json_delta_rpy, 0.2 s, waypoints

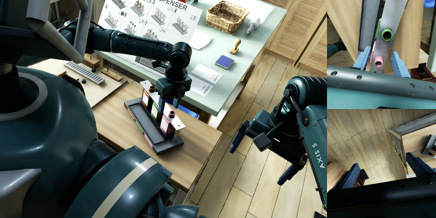R 358 -341 1079, 0 0 -100, 1 100 0, 110. L 501 -16 929, 0 -1 -100, 94 -35 1, 50. Base. Camera -88 -310 1536, 64 34 -69, 59 -79 16

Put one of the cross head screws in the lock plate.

{"right": {"position": {"x": 0.0, "y": 0.2, "z": 0.1}}, "left": {"position": {"x": 6.3, "y": 23.4, "z": 17.0}, "rotation": {"roll": 0.0, "pitch": 0.0, "yaw": 8.0}, "grip": 0.28}, "base": {"forward": -0.1, "left": 0.1, "turn_left": 0.0}}
